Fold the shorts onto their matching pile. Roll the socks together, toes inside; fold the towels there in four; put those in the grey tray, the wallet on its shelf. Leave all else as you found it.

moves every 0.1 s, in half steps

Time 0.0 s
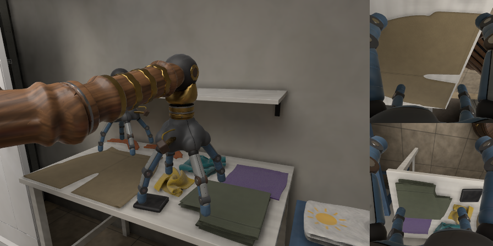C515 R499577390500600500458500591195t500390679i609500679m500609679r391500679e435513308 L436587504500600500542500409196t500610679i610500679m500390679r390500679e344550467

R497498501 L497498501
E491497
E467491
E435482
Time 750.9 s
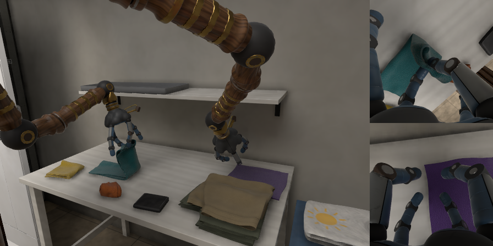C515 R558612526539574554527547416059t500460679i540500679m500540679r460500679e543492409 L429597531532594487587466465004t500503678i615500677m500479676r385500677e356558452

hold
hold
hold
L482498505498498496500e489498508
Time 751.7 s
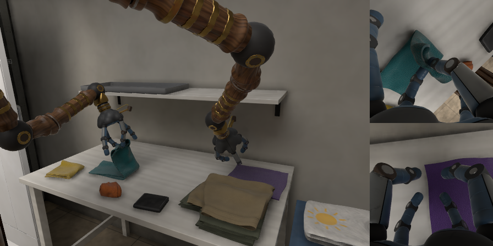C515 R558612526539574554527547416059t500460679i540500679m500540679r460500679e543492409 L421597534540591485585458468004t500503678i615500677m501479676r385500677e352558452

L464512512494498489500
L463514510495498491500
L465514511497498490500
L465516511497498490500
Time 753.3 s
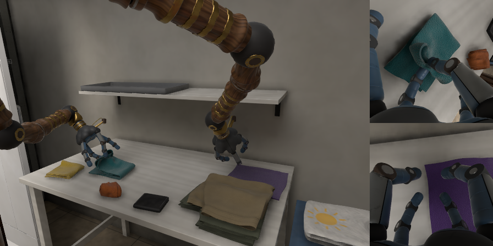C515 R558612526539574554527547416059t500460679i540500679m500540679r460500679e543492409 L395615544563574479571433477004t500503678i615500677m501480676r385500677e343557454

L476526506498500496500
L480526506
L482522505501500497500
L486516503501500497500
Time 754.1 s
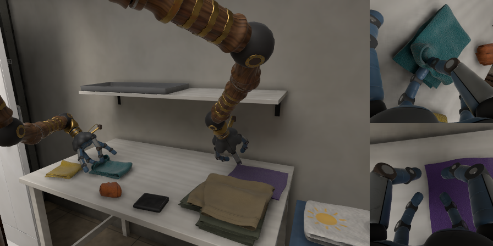C515 R558612526539574554527547416059t500460679i540500679m500540679r460500679e543492409 L390623546566572478569431477004t500503678i615500677m501480676r385500677e342556458

hold
hold
hold
L501498497
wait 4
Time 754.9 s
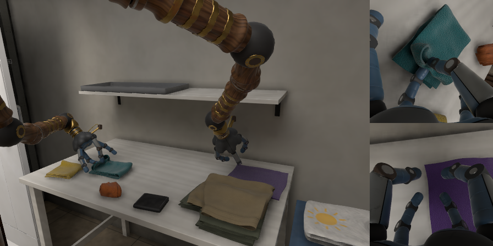C515 R558612526539574554527547416059t500460679i540500679m500540679r460500679e543492409 L390623546566572478569431477004t500503678i615500677m501480676r385500677e342556457

L494500501499500498500t500492494i503500499m499511494r497500499
L488500504t500510500i514500493m499499499r486500493
L492498502t500528502i526500484m499484502r481500489
L499494498t500532502m499478503r479500487
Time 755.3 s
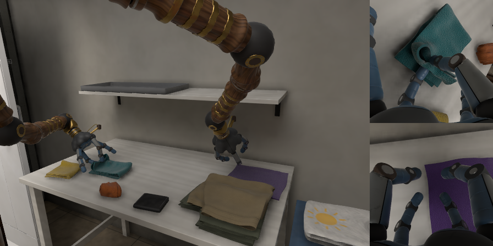C515 R558612526539574554527547416059t500460679i540500679m500540679r460500679e543492409 L389623546566572478568430478018t500514678i629500670m500477676r373500671e342556458

L504492495t500523500i516500488m500480504r482500487
L504492495t500515500i509500493m500490502r488500491
L504494495t500507500r493500494
L504494498
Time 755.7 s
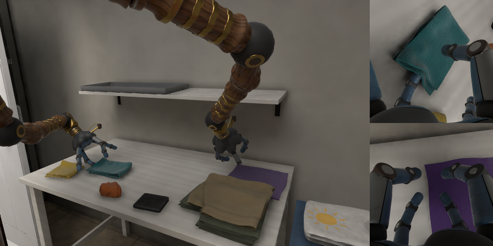C515 R558612526539574554527547416059t500460679i540500679m500540679r460500679e543492409 L390622546566572478568430478063t500541679i646500657m500459679r355500659e342556458

L502492499
L499492498
L497492499
L494490501501500502500
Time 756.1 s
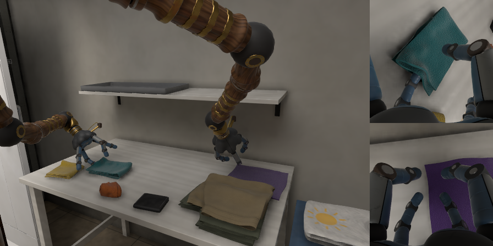C515 R558612526539574554527547416059t500460679i540500679m500540679r460500679e543492409 L390620546566572478568430478064t500542679i646500657m500458679r354500657e342556458

L489486501
L489484501501500502500
L488480502501500502500
L486476503501500502500
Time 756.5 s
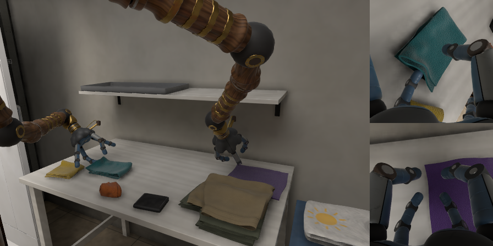C515 R558612526539574554527547416059t500460679i540500679m500540679r460500679e543492409 L388617547565573479569432477064t500542679i646500657m500458679r354500657e341556457

L486472503502500504500
L486470503
L486468503501502502500
L486466503499502503500
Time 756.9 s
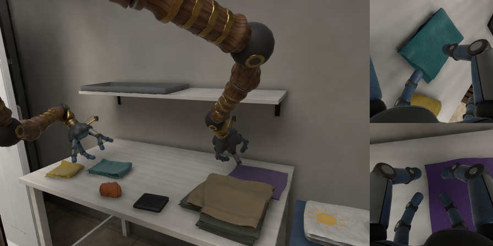C515 R558612526539574554527547416059t500460679i540500679m500540679r460500679e543492409 L384611548563575479571433476064t500542679i646500657m500458679r354500657e341556458

L488468502499500503500
L488468502501500502500
L489472501501500502500
L489478501
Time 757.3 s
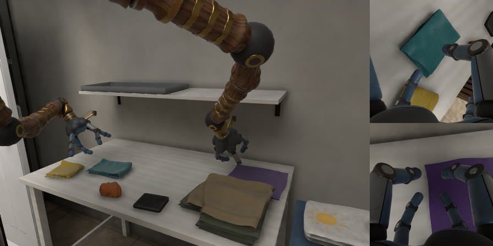C515 R558612526539574554527547416059t500460679i540500679m500540679r460500679e543492409 L382604549562576480572435476064t500542679i646500657m500458679r354500657e341556458

L491484500
L494488501
hold
hold
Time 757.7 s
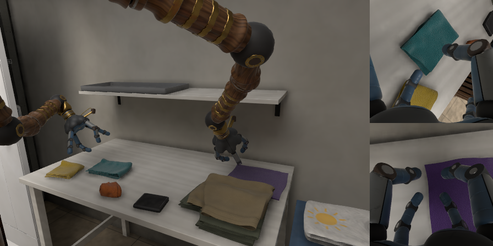C515 R558612526539574554527547416059t500460679i540500679m500540679r460500679e543492409 L381602549562576480572435476064t500542679i646500657m500458679r354500657e340555459

hold
Lt500504501i498500502m500496501r502500502
Lt500520505i490500508m500480505r510500508
Lt500544505i477500515m500456505r523500515
Lt500554500i469500518m500444500r531500518
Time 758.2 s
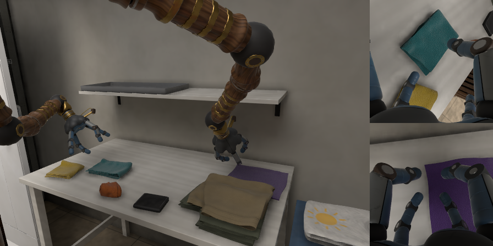C515 R558612526539574554527547416059t500460679i540500679m500540679r460500679e543492409 L381602549562576479572435476106t500564684i636500666m500438684r364500665e340555459

Lt500543495i474500513m500452494r526500513
Lt500526494m500472494
Lt500513497
Lr502500501
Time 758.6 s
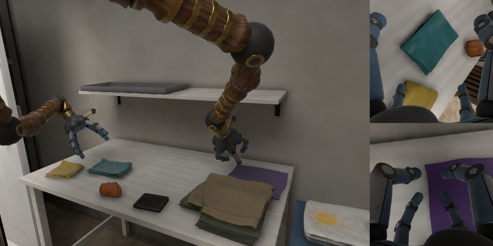C515 R558612526539574554527547416059t500460679i540500679m500540679r460500679e543492409 L381602549562576479572435476196t500609679i610500678m500391679r389500678e340555459

hold
L501498497t500490500i496500500m500503500r505500501
R501500502 L502494495502500499500t500486500i491500500m500508500r510500500
R503500505 L504488491505500497500i488500500m500511499r512500500
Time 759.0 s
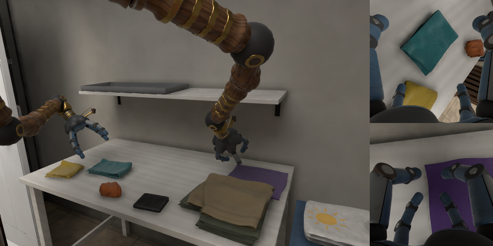C515 R558612527539574554527547416059t500460679i540500679m500540679r460500679e543492409 L381602549562576480572435476188t500602680i605500679m500395679r395500679e340556458

R505502509500498500500 L506484486506500495500t500493500i488500500m500510500r511500500
R506502511500496500500 L507482483506500490500t500495500i488500500m500511500r511500500
R506502511 L509482482506502490500t500495500i488500500m500512500r512500500
R508502511499496498500 L510482481506502490500t500495500i488500500m500511500r511500500
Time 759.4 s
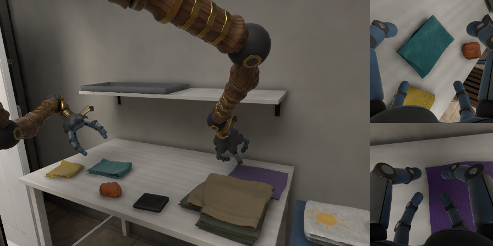C515 R559613529538575555528547416059t500460679i540500679m500540679r460500679e542492411 L383598546565574483569433473168t500594679i592500679m500407679r408500679e341558453

R508504511 L510482481506500490500t500494500i488500500m500511500r511500500
R507502510498498501500 L510484481506500490500t500493500i488500500m500511500r512500500
R505502509498496501500 L510484481506502490500t500492500i488500500m500511500r512500500
R507502510 L510482481508502489500t500491500i488500500m500511500r512500500
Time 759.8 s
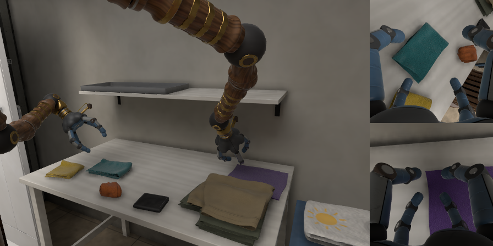C515 R561614532537575555531546417059t500460679i540500679m500540679r460500679e540492415 L386594542571569487563429468143t500585679i575500679m500423679r424500679e341560448

R506504511500498500500 L510484481506500490500t500491500i488500500m500512500r512500500
R506502511500496500500 L510482481506500490500t500491500i488500500m500512500r512500500
R505502509 L509484479506502490500t500491500i488500500m500512500r512500500
R506502508499498498500 L509484479506502490500t500491500i488500500m500512500r512500500
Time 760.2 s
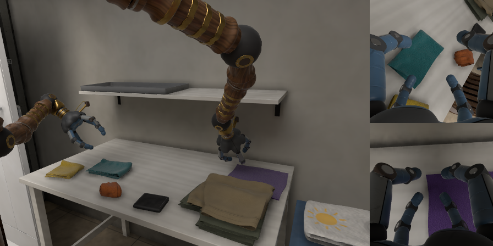C515 R563615535535575555533546417059t500460679i540500679m500540679r460500679e538492417 L388591538575565490558427464117t500573679i561500679m500437679r439500679e342561442

R504504507499496498500 L509486479506500490500t500489500i488500500m500512500r512500500
R504502507 L509486479506500490500t500488500i488500500m500513500r512500500
R505502506498498501500 L511486478508502489500t500488500i488500500m500513500r512500500
R505502506498496501500 L511486478508502489500t500487500i488500500m500513500r513500500
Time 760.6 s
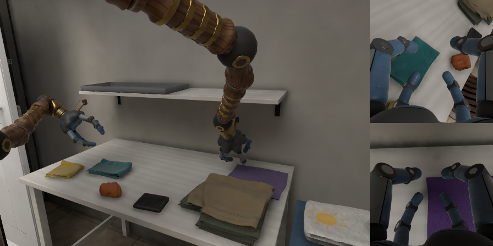C515 R564616537535576555534545417059t500460679i540500679m500540679r460500679e536492420 L391588535579561492553425460092t500561679i548500679m500450679r451500679e342563436

R504502507 L512486480506500490500t500487500i487500500m500513500r513500500
R501504506500498500500 L511488478506500490500t500486500i489500500m500513500r512500500
R502504504499496498500 L511488478506500490500t500486499i494500499m500506499r506500499
R504502503 L511488478506500490500t500486499i497500499m500505499r504500499
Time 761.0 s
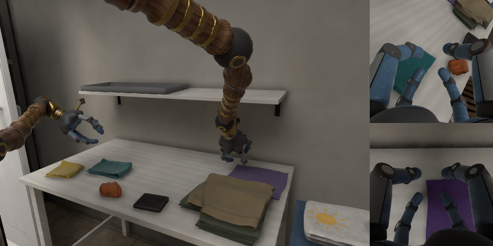C515 R565618539533576556537544418059t500460679i540500679m500540679r460500679e534493423 L394585530584554496547424456056t500541679i533500679m500466679r467500679e342564430

R502502504500498500500 L511488478506502490500t500497498i495500498m500506498r505500498
R502504504498498501500 L510490477506502490500t500496498i489500496m500512496r511500496
R499504503 L510490477506500490500t500497501i500500501m500500501r500500501
R501502502 L511490478508500489500t500495500i497500499m500503499r503500499
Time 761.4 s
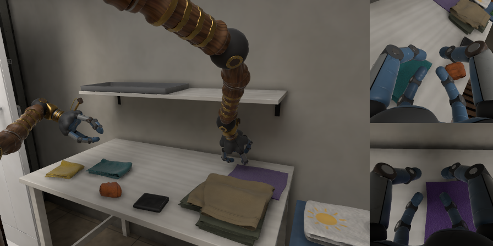C515 R566619540532577556538543418059t500460679i540500679m500540679r460500679e531493425 L397583526587549497542423452042t500535677i526500676m500474677r474500676e343564424

R500502500 L513490477508502489500t500491497i491500496m500509496r509500496
R501502502 L512490476506502490500t500499500i502500501m500498501r498500501
R501504502 L510490477506500490500i507500503m500493503r493500503
R499504503 L511490478506500490500
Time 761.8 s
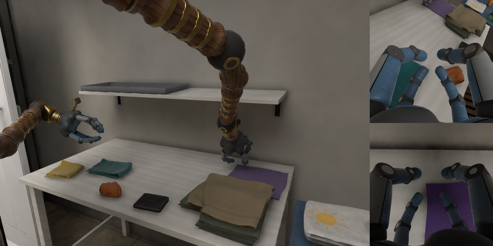C515 R567620541532577555538543418059t500460679i540500679m500540679r460500679e529494427 L400580521591542500536423447038t500530678i527500677m500473678r473500678e343565418

R501502502 L512492476506502490500t500502501
R498502501 L512492476508502489500
R500502500 L512490476508500489500
R500502500 L514490475507500492500
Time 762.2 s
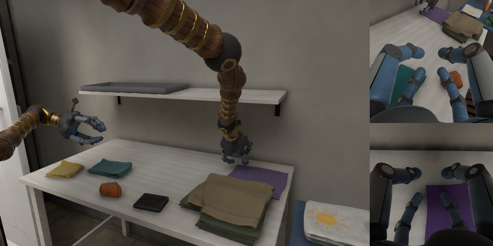C515 R567621543532577556538543418059t500460679i540500679m500540679r460500679e527495429 L403578516593536501530424443044t500532679i532500679m500468679r468500679e344565411

R500504500 L514492475507500492500
R501502502 L513492473506500490500
R498502501 L511492474506502490500
R498502501e486518503 L512494476506502490500
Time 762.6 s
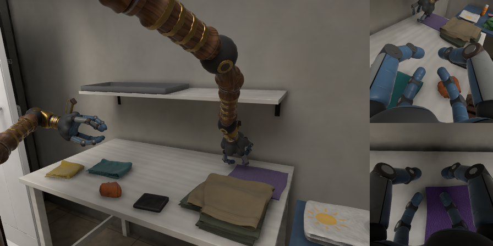C515 R568622544532577556538543418059t500460679i540500679m500540679r460500679e525497430 L406576510596529502525425439044t500532679i532500679m500468679r468500679e344564405

R497504499e488522499 L514494475508500489500
R498504496e488518502 L515492472508500489500e509496475
R501500497 L513492473506500490500
R499502498 L513494473506502490500
